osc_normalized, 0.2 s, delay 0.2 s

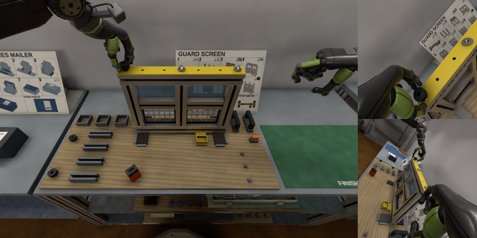R 463 -341 343, 12 32 -94, 32 88 35, 25, tips 16 19 106, 17 75 108, 6 44 74, -10 40 66, -22 39 59. L 571 172 353, -1 0 -100, -95 32 1, 37, tips 15 -21 124, 24 -73 126, 6 -73 126, -10 -40 66, -22 -39 60. Base. Head 0 49. Camera 101 -1 626, 66 0 -75, 0 -100 0

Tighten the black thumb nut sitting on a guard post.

[0.000, 0.000, 0.000, 0.000, 0.000, 0.000, 0.48, 0.000, 0.000, 0.000, 0.000, 0.000, 0.000, 0.000, 0.000, 0.000, 0.000, 0.000, 0.000, 0.000, 0.000, 0.000, 0.000, -0.005, 0.002, -0.002, 0.001, 0.576, 0.23, 0.000, 0.000, 0.000, 0.000, 0.000, 0.000, 0.000, 0.000, 0.000, 0.000, 0.000, 0.000, 0.000, 0.000, 0.000, 0.000, 0.000, 0.000, 0.000, 0.000]
